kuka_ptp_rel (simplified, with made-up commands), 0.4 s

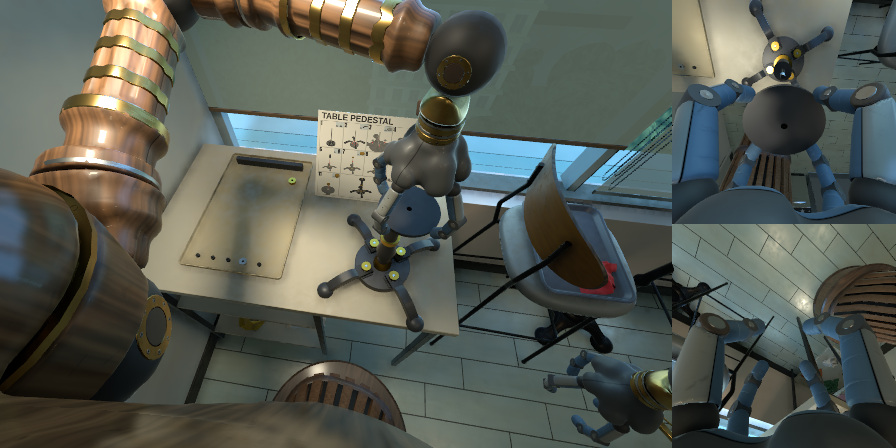R joints 107 88 -129 134 59 -65 -55, 304 -500 933, 0 0 -100, 0 100 0, 80, tips 0 -50 179, 50 0 179, 0 50 179, -50 0 179. L joints 27 103 -84 128 104 -87 -111, 455 -13 1262, 0 0 -100, 85 -53 0, 112, tips 0 66 179, 66 0 178, 1 -65 178, -66 0 179. Torso joints 475. Base. Camera 102 19 1706, 52 17 -84, 31 -95 0

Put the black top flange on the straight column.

R: PTP_REL {A1 -0.04, A2 -0.05, A3 -0.02, A4 -0.01, A5 -0.06, A6 -0.04, A7 0.06}
R: GRIP(79.4)
L: PTP_REL {A1 1.17, A2 -1.14, A3 -1.52, A4 -3.35, A5 -1.61, A6 -0.21, A7 -4.68}
L: GRIP(97.1)
